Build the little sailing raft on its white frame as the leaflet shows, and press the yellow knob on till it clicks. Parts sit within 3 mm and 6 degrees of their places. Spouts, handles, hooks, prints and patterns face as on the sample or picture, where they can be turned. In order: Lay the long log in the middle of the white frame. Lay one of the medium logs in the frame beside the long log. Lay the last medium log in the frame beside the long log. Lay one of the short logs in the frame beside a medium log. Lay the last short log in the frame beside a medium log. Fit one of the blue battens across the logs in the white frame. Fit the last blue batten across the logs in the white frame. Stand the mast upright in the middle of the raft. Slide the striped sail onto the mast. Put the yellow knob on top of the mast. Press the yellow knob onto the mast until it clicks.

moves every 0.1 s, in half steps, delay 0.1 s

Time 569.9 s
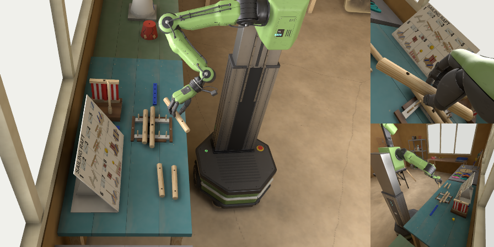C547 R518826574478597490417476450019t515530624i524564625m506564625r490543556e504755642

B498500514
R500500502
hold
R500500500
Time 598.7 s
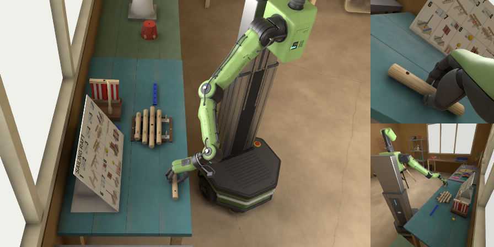C547 R519866510478598499403478494019t515530624i524564625m507564625r490540561e553799583

hold
R500496500
R502490498500500502500m499494498r500501498
R501476496501500504500
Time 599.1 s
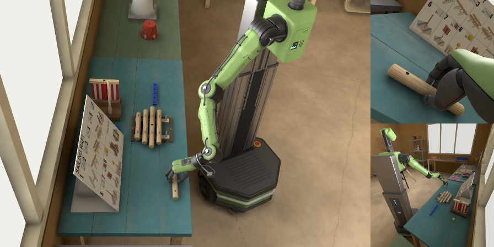C547 R519865510478598499403478494019t515529624i524563625m507564625r490541558e553799583

R501464494501500506500
R501448494501500508500r500501499
R503432492501502510500
R503422492502502512500
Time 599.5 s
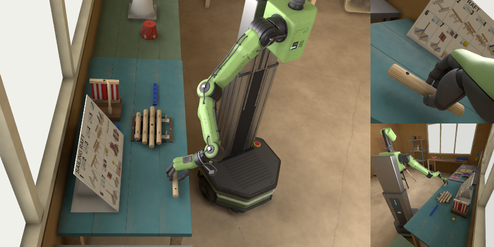C547 R519858509474597499404474494019t515529624i524563625m506564625r490542556e551797583

R503422495502502512500
R502438500503502510500
R502458500503502506500
R502480500500502502500
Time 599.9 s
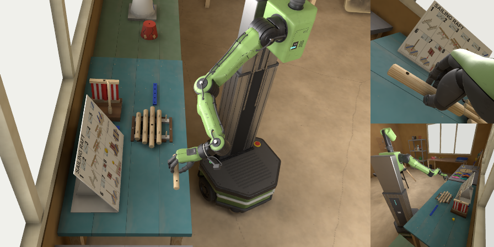C547 R519842508466594501406466495019t515529624i524563625m506564625r490543556e547792581

hold
hold
B500500499
B499500491
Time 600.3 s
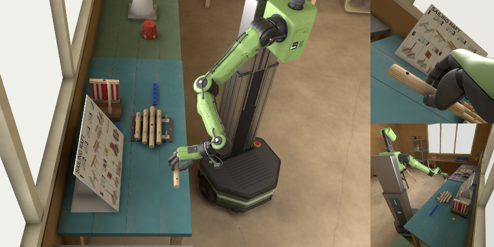C547 R520840508465594502406465496019t515529624i524563625m506564625r490543556e547791581

B496500478
R498500502500500500500 B493500462
B491500448
R497498505 B490501438
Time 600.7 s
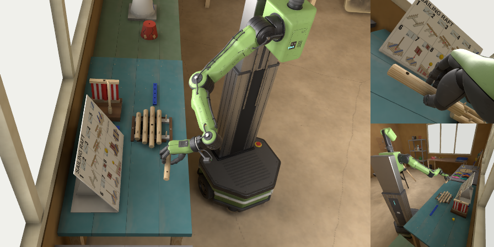C547 R507840519465594505406465504019t515529624i524563625m506564625r490543556e541791587

R498500502 B488501432
B488501430
B488501432
B489501437
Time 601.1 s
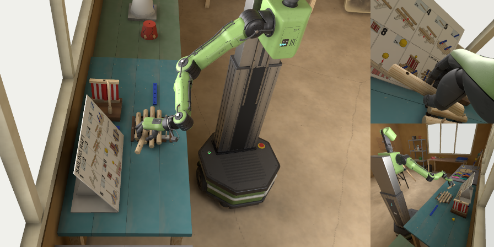C547 R479840553467594512409465523019t515529624i524563625m506564625r490543556e527791612

R502498500 B490501445
B493500457
B495500472
R503498495 B498500487
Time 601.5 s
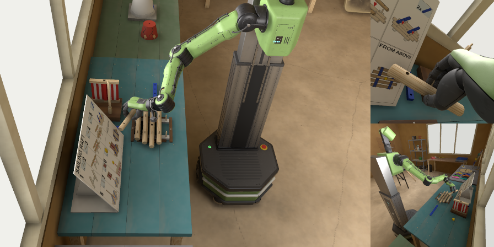C547 R463840582469594516414465537019t515529624i524563625m506564625r490543556e519791634

R503498495
hold
hold
hold
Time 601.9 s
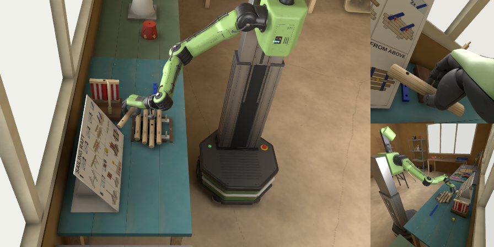C547 R462840583469594517414465538019t515529624i524563625m506564625r490543556e519791637

R512502500500496500500
R528508496500490500500
R550514495498482500500
R568518498498476498500
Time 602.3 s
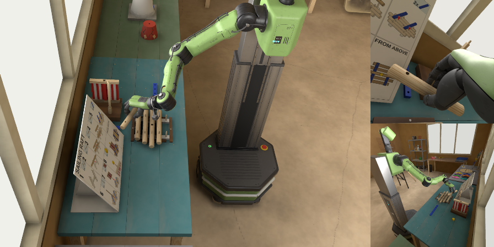C547 R466841582469594515412465533019t515529624i524563625m506564625r490543556e519791638

R585522504497472496500
R594522509497470492500
R597520514499472490500
R596516519499476490500
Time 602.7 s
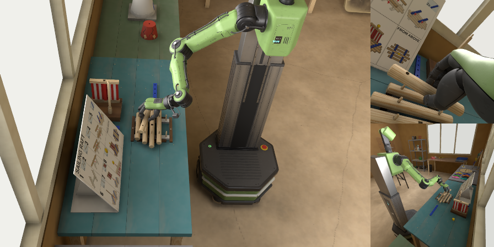C547 R488846584470595506405469512019t515529624i524563625m506564625r490543556e519793651

R588512522496478488500
R578510523498480488500
R559506518499486490500
R538504511499492494500
